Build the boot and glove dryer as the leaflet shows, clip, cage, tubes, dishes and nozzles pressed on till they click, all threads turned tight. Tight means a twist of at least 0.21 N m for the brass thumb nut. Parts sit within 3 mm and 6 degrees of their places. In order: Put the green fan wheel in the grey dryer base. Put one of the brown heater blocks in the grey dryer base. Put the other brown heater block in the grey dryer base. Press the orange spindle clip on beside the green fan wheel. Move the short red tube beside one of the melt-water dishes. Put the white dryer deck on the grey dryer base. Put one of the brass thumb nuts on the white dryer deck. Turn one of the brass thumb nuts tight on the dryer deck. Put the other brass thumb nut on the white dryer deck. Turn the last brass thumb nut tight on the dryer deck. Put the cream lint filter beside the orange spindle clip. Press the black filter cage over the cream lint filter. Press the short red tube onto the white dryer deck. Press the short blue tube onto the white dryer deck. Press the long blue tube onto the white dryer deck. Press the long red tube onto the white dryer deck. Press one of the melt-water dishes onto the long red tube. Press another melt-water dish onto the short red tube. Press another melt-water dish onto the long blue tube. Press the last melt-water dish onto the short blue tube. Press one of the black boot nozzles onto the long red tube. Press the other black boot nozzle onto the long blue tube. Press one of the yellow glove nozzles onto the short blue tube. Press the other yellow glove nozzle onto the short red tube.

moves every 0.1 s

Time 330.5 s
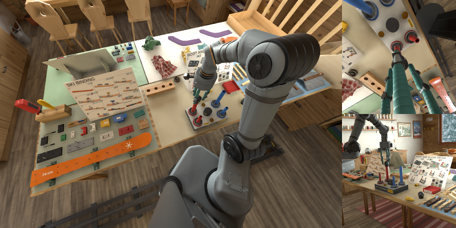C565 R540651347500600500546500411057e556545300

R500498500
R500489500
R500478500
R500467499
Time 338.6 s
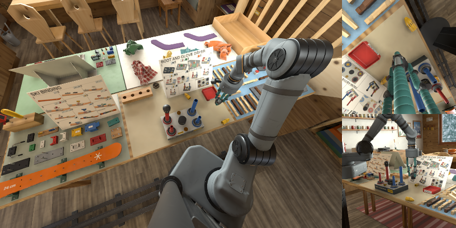C565 R577665353500600500546500411044e577552310

R459472493
R459472493
R459471493
R459471493
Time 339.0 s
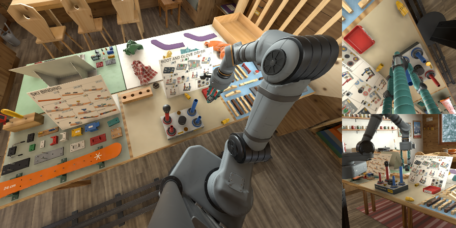C565 R559652350500600500546499411044e566546302

R459471493
R460473494
R463479494
R469488495
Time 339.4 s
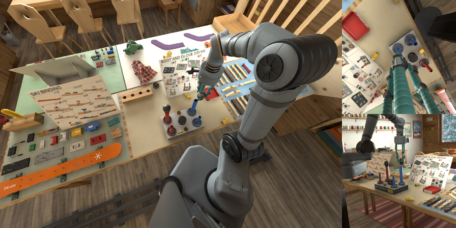C565 R542641347500600499546499411044e558542296

R480502497500500501500
R491513500
R497511500
hold
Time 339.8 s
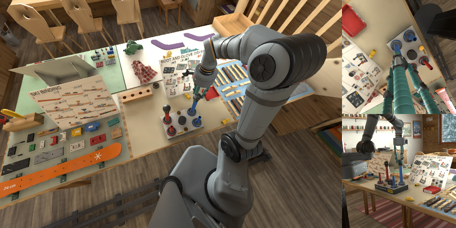C565 R538645346500600499546499411044e555543297

hold
hold
hold
R501503500
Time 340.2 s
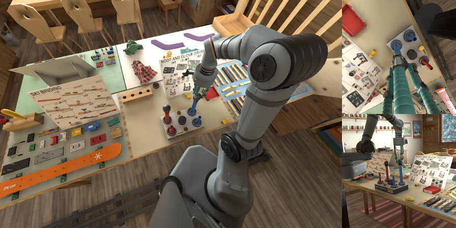C565 R538645346500600499546500411044e555543297

R501505500
R501507500
R500508500
R500505500
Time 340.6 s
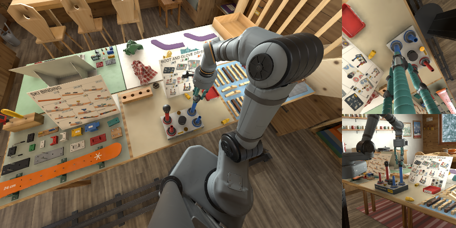C565 R538648346500600499546499411044e555543298

hold
hold
R500506500
R500511500
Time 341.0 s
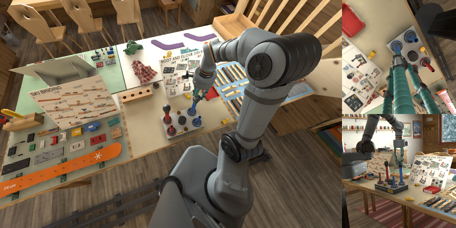C565 R538649346500600499546500411044e555544299

R500513500
R500513500
R500511500
hold
hold
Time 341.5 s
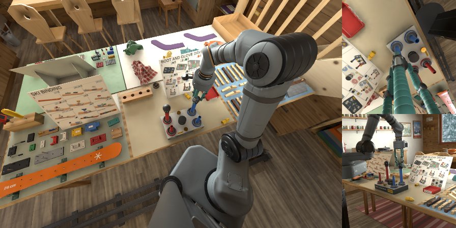C565 R538651347500600500546500411044e554544301

R500503500
R500499500
R500498500
hold
hold
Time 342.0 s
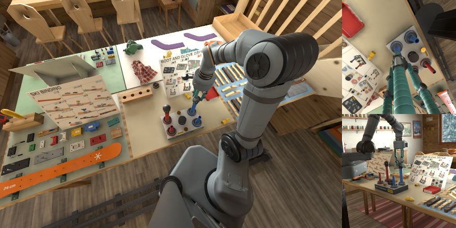C565 R538651346500600499546499411044e555544300

R500500500
R500502500
hold
R500501500500500500513
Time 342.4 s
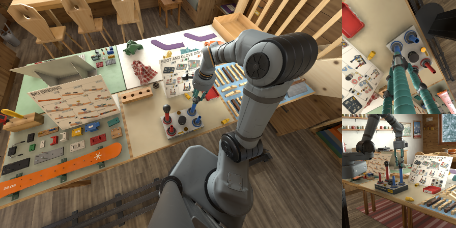C565 R538651346500600499546500411044e554544300

hold
R500500500
hold
R500498500
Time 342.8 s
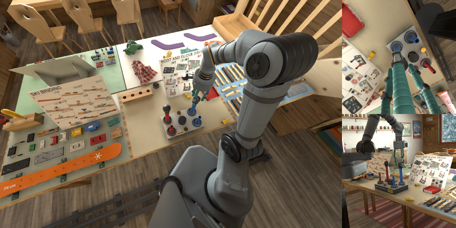C565 R538651346500600499546499411057e554544300

R500488500
R500476500
R504465499499503499500
R509461498499508499505
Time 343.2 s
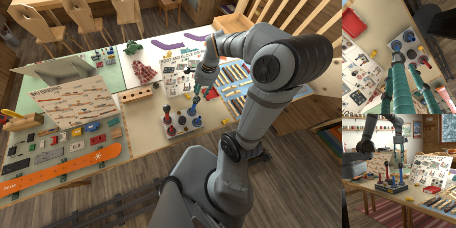C565 R539639346500600499543499410057e556542296

R518475495500516500500
R527495493500524500500
R533513493499528500500
R534526492499529500500
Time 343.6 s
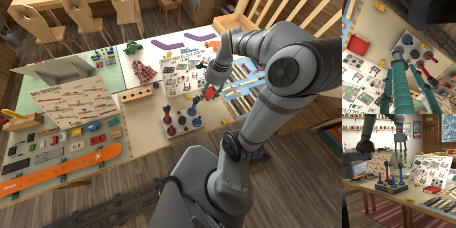C565 R552639343500600499507499400062e561540291

R533533492500529499500e516502505
R533534492500529499500e516504508
R534533492500529500500
R534533492500529500500
